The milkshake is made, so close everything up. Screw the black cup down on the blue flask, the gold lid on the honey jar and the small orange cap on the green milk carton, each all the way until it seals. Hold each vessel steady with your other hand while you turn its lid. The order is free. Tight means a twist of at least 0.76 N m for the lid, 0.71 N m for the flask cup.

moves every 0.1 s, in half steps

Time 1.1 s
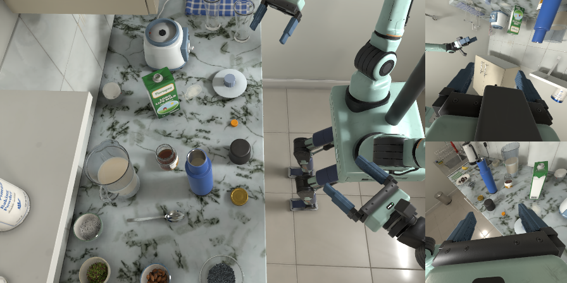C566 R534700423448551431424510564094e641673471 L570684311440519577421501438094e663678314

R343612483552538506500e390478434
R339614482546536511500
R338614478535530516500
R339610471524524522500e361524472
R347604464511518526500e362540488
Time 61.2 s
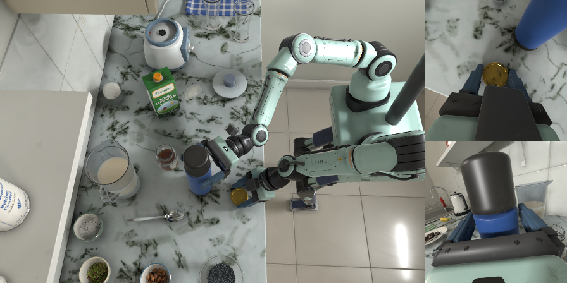C566 R481729328418486444443500582094e563715423 L515771320437576485478500598058e606675319

L500500500500500500490
R501500501 L500500500500500500490
R508500506 L500500500500500500490
R518500513
R536500526e509470527 L500498500
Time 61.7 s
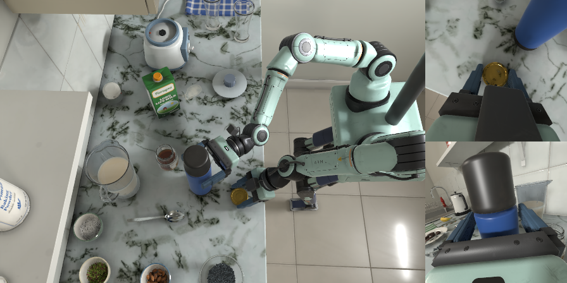C566 R481730328418486444443500582094e563715424 L515771320437576486478500598058e606675319

R553500538 L500496500
R569504555501500499500 L499490501
R576510568 L497484500
R563520578504500496500 L496476501
R538534580506500492500 L494470500
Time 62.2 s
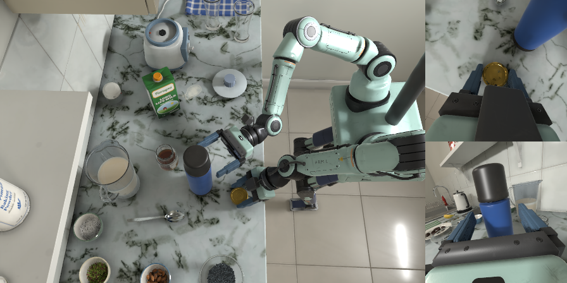C566 R493731338418487444443500582094e566707434 L515769320437576485478500598058e607674319

R492552582507500487500 L493464501
R451570585510500485500 L492456500
R416584586513500482500 L492446500
R397592584515500481500 L489436500
R398586575515500481500 L489426503
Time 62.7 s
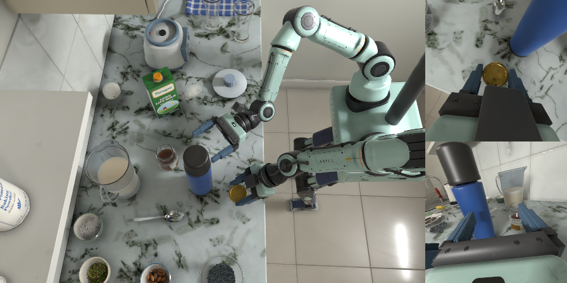C566 R486743353418499443443500582094e566709445 L513761320437576485478500597058e611673320

R411574563512500483500 L487418507501502499500
R432556548509500486500 L490412518500510497500
R451538536507500490500e493520504 L492410535500520494500
R471524522 L500410564500536492500
L505410592500552489500
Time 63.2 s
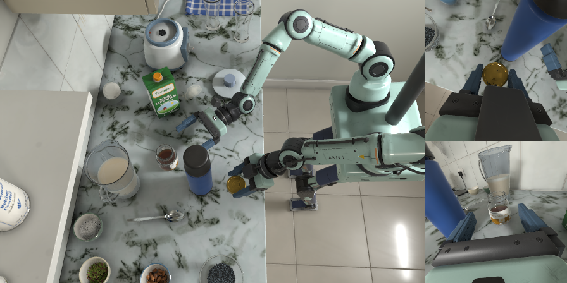C566 R473753363418509443443500582094e563715448 L511745324438578490485501599058e617671321

L512410623499570487500
L519410648500584489500
L523410663500594492500
L525408672504598496500
L527408673506600500500
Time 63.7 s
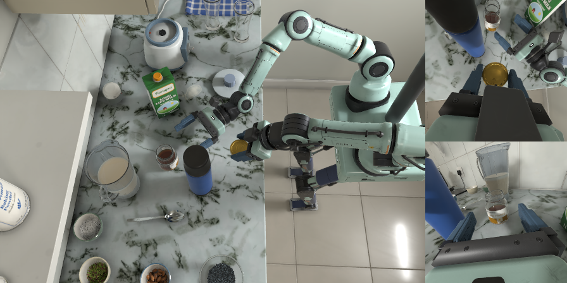C566 R472754363418510443443500582094e563715448 L515728350446582519534501594058e619670322

L528410669507598504500
L526418652508588509500
L525430631510576510500
L519446598508558509500
L514462570507540507500
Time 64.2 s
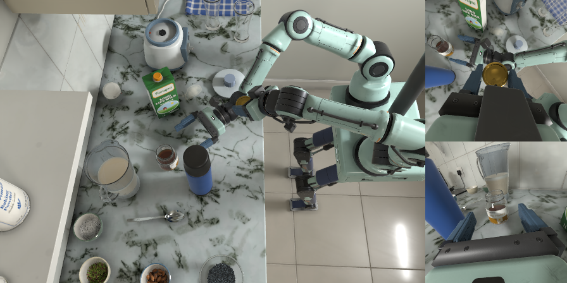C566 R472754363418510444443500582094e563715448 L519714377461578549578499563058e613671324

L507478540504524504500
L504488521
hold
hold
hold
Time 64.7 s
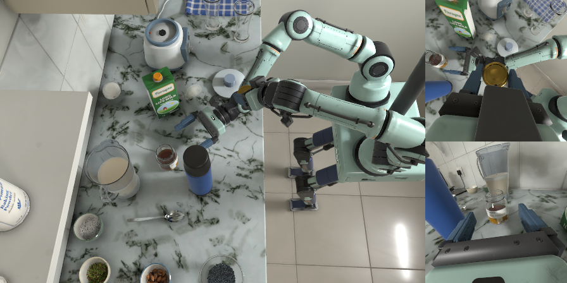C566 R472754363418510444443500582094e563715448 L521711382465577554584500554058e611671325

hold
R493506493 L504498490
R483512485 L513492479
R463524469 L527486458
R445532456 L538478442
R431534447 L547474428
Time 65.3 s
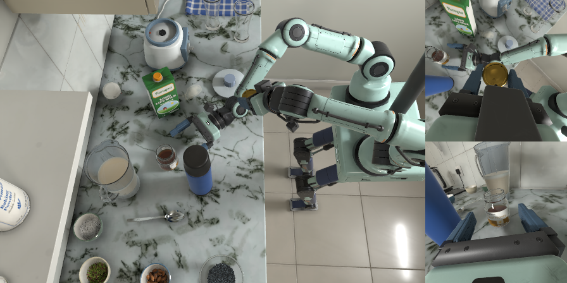C566 R466757359418510443443500582094e561720444 L524709376465577554584500554058e615670323

R424532443 L551472423
R425524444 L544474433
R429516449 L535480450
R443510460 L521488469
R460506472 L510494485
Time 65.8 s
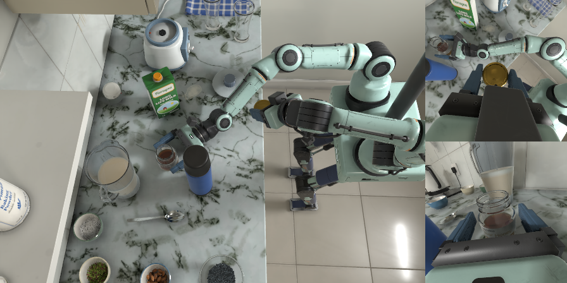C566 R453761349418510443443500582094e557734430 L531705366465577554584500554058e624669321

R476504484
hold
hold
R497500500
hold
R500500500500500500460
